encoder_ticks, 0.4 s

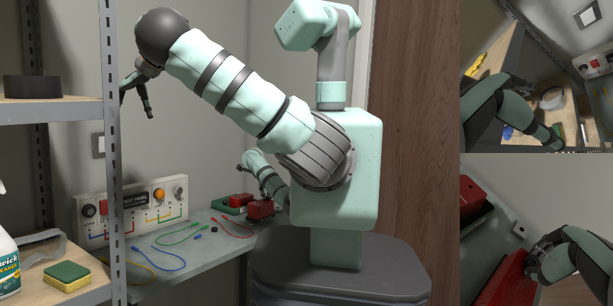R joints 7 21 49 100 25 -138 119, 213 -643 98, 0 -1 -100, -59 -81 0, 17, tips 9 25 103, 18 53 104, 4 56 104. L joints 124 38 -85 86 119 -96 105, 489 -22 479, 0 0 -100, -100 0 0, 81, tips 13 10 103, 18 -89 104, 3 -90 105. Torso joints 360. Base. Camera 37 862 564, 21 -96 -18, -98 -22 2
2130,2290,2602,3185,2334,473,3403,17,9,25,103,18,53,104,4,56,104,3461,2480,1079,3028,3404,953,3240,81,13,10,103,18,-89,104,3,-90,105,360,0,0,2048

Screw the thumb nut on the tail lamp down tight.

2130,2290,2603,3184,2333,471,3402,22,8,22,103,18,56,104,4,59,104,3461,2479,1079,3026,3404,953,3239,81,13,10,103,18,-89,104,3,-90,105,360,0,0,2048
